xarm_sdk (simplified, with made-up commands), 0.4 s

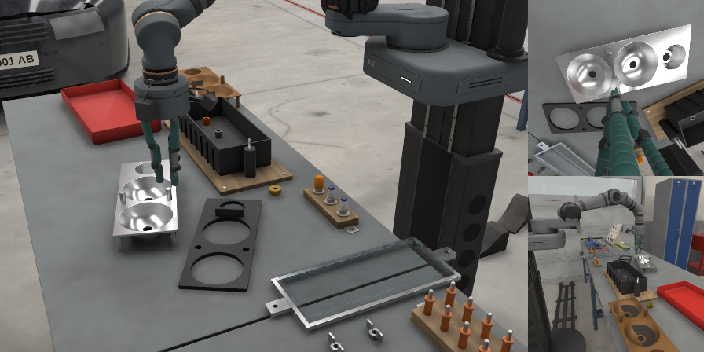R 683 58 104, 1 1 -100, 24 -97 0, 23. Base. Camera 946 1074 667, -37 -80 -48, -91 42 0
arm.set_servo_cartesian([683.0, 58.3, 104.5, -179.8, -0.4, 13.9])
arm.set_gripper_position(152)
base.move(0.0, 0.0, 0.0)

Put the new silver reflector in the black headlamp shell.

arm.set_servo_cartesian([684.4, 50.9, 79.9, -179.8, -0.4, 13.9])
base.move(0.0, -0.1, 0.0)
